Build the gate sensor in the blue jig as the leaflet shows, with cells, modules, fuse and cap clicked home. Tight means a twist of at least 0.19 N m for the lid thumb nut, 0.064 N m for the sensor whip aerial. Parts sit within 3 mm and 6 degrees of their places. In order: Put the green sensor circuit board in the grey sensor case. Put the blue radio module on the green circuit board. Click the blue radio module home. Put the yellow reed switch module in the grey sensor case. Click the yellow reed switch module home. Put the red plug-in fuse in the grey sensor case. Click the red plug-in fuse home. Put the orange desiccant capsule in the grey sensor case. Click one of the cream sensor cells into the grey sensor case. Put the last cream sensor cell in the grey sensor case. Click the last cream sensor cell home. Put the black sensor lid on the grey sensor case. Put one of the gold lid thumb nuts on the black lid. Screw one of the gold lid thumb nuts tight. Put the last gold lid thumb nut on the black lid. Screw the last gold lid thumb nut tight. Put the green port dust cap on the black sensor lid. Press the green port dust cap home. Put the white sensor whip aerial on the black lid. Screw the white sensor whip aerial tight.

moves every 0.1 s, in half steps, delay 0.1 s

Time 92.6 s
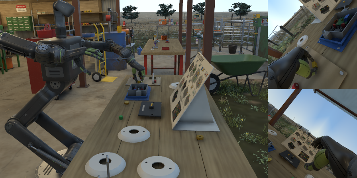C517 R455556519570571511570429511070t515505625i521589626m504589625r488590622l473591608e335518524 L507614665508600496414509550011t515472624i516436625m506457574r490460566l478461560e447561746

Lt500499500i500501500
Lt500494499i500505498m500500498r500500499l500500499
Lt501489497i502510496m500500497r500500497l501500497
Lt501488496i502511496
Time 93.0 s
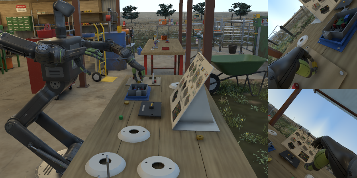C517 R455556519570571511570429511070t515505625i521589626m504589625r488590622l473591608e335518524 L507614665508600496414509550009t515471624i516438625m506456573r490460565l479461558e447561746

Lt501486496i502511496m500500497r500500497
Li501511497m500500497r500500497l501499497
Lt501487497m500500497
Lm500500497r500500497
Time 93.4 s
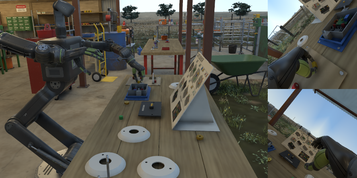C517 R455556519570571511570429511070t515505625i521589626m504589625r488590622l473591608e335518524 L507614665508600496414509550008t515470624i516438625m506456570r490460561l479460555e447561746

Lt501488497i502512496m500500497r500500497l500500498
hold
Lm500500497r500499498l500500498
hold
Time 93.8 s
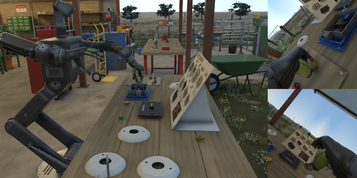C517 R455556519570571511570429511070t515505625i521589626m504589625r488590622l473591608e335518524 L507614665508600496414509550008t515470624i516438625m506456566r491460558l479460552e447561746

Lm500500497r499499499l500499499
L501492502
L501476502m500499498r499499499l500499499
L500450497500502500500
L501424494500504500500
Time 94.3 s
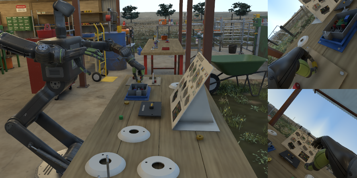C517 R455556519570571511570429511070t515505625i521589626m504589625r488590622l473591608e335518524 L507612665508600496414509550008t515470624i516438625m506456563r490459557l479459552e447560746

L500424476501512502500r500498499l500499499e519464489
L500448448501524502500e534474475
L498474430500534500500
L498490422500538500500
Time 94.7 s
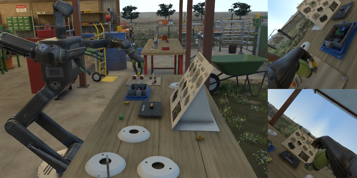C517 R455555519570571511570429510070t515505625i521589626m504589625r488590622l473591608e335518524 L507597657507600495421509561008t515470624i516438625m506455562r490457556l478458551e453554741

L499500424500536500500
L499500424500536500500
L498500425498538501500
L499498424498538501500
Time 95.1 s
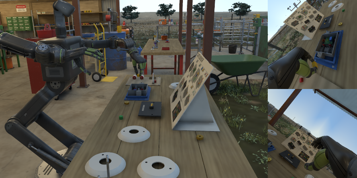C517 R455556519570571511570430510070t515505625i521589626m504589625r488590622l473591608e335518524 L507596642505600494438508578008t515470624i516438625m506455562r490457556l478458551e461555733

L498498422499536498500
L496500424499536498500e537504439
L498500425498536501500e535504435
L498498425498536501500e533508429
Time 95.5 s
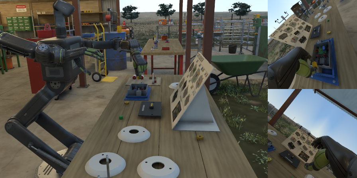C517 R455556519570571511570430510070t515505625i521589626m504589625r488590622l473591608e335518524 L507596625503600492462508592008t515470624i516438625m506455562r490457556l478458551e470556720

L498498425500536500500e529510427
L498498425499538498500e527508418
L498510432499536498500
L500524446499532498500
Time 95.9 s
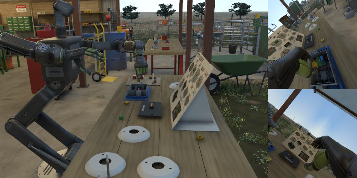C517 R455556519570571511570430510070t515505625i521589626m504589625r488590622l473591608e335519524 L506597608500600492489508599008t515470624i516438625m506455562r490457556l478458551e476558704

L500540466500524500500
L499546486498514501500
L499538498497508500500
L500518503
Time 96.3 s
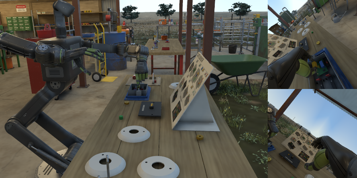C517 R455556519570571511570430510070t515505625i521589626m504589625r488590622l473591608e335518524 L506604599498600492507508599008t515470624i516438625m506455562r490457556l478458551e478564693

hold
hold
hold
hold
hold
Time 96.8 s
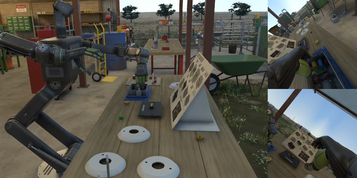C517 R455556519570571511570430510070t515505625i521589626m504589625r488590622l473591608e335518524 L506607599499600491509509599008t515470624i516438625m506455562r490457556l478458551e478565693

hold
hold
hold
L500498503
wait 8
L498504501501500502500
L497508500
L497512500
L500510500502498499500
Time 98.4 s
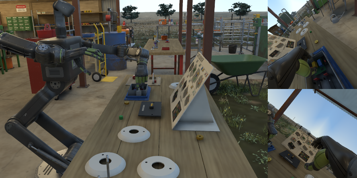C517 R455556519570571511570430510070t515505625i521589626m504589625r488590622l473591608e335518524 L506608599498600491509509599008t515470624i516438625m506455562r490457556l478458551e478566693

hold
L500502503500500500500
hold
Lt502487497
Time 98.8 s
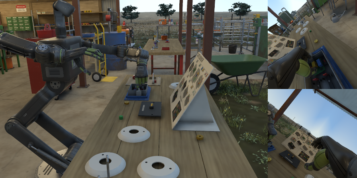C517 R455556519570571511570430510070t515505625i521589626m504589625r488590622l473591608e335518524 L506609599498600492508508599008t515470624i516438625m506455562r490457556l478458551e478566692

L501502502
hold
hold
hold
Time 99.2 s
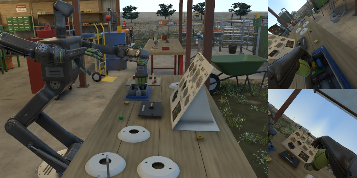C517 R455556519570571511570429510070t515505625i521589626m504589625r488590622l473591608e335518524 L506609599498600492508508599008t516470624i516438625m506455562r490457556l478458551e478566692

hold
L501500502
hold
hold
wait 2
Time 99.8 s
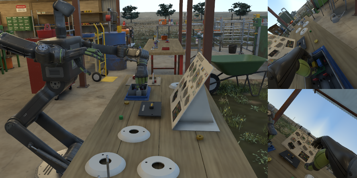C517 R455556519570571511570430510070t515505625i521589626m504589625r488590622l473591608e335518524 L506609599498600492508508599008t516470624i516438625m506455562r490457556l478458551e478566692

hold
hold
hold
L500498503
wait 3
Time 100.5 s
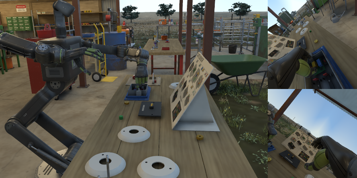C517 R455556519570571511570430510070t515505625i521589626m504589625r488590622l473591608e335518524 L506609599498600492508508599008t516470624i516438625m506455562r490457556l478458551e478566692

hold
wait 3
Lt501490497i501509498
Lt501492498i501507499
Lt501493498i501506499m500500501l500500501
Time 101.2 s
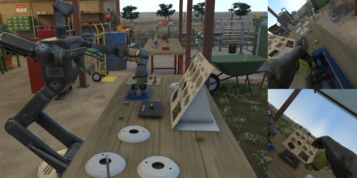C517 R455556519570571511570430510070t515505625i521589626m504589625r488590622l473591608e335518524 L506609599498600492508508599008t516470624i516437626m506455562r490457556l478458551e478566692

Lt500495499i500505499r500500501
L500500500t500496499m500500502r500501502l501501502
Li500505498m500500503r500501502
Lt500496499r500501502l501501502
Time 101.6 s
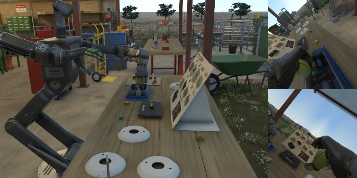C517 R455556519570571511570430510070t515505625i521589626m504589625r488590622l473591608e335518524 L506609599498600492508508599009t516470624i515437626m506455564r490458557l478459552e478566692

Lt500496499i500504499m500501503r500501502
Ll500501502
Lt500497499m500500502
Lr500500501
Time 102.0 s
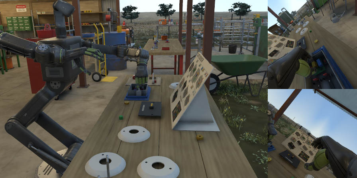C517 R455556519570571511570430510070t515505625i521589626m504589625r488590622l473591608e335518524 L506609599498600492508508599009t516470624i515437626m506457567r490459560l478460554e478566692

L500500503m500500502r500500501
Ll501500501
L498498504r500500501
hold
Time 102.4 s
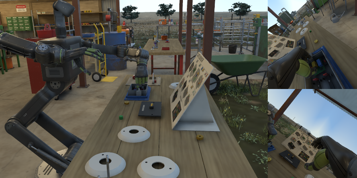C517 R455556519570571511570430510070t515505625i521589626m504589625r488590622l473591608e335518524 L506609599498600492508508599009t516471624i515437626m506457569r490459561l479460555e478566693

hold
hold
hold
hold
hold
